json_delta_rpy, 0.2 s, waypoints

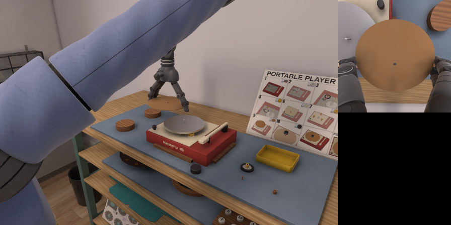R 785 7 130, -1 1 -100, 2 100 1, 152, tips 0 -104 169, 15 103 170, -15 103 171. Base. Camera 30 -657 506, 69 61 -39, 65 -76 -3

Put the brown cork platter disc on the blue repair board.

{"arm": {"position": {"x": 20.4, "y": 54.1, "z": -0.3}, "rotation": {"roll": 0.2, "pitch": -0.4, "yaw": 0.0}, "thumb": {"thumb_x": 0.0, "thumb_y": 7.6, "thumb_z": 3.9}, "index": {"index_x": 0.0, "index_y": -4.7, "index_z": 2.3}, "middle": {"middle_x": 0.0, "middle_y": -6.8, "middle_z": 3.4}}}
